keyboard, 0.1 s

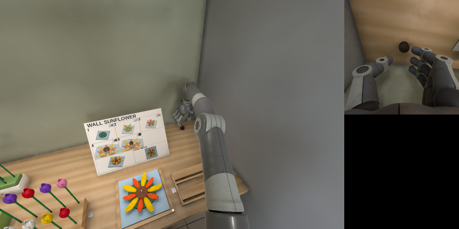R 82 684 840, -10 99 10, -90 -5 -43, 45, tips 0 -35 176, 30 33 178, 0 33 178, -30 33 178. Base. Camera 751, 0 60 80, 100 0 0

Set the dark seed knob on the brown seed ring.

> f1
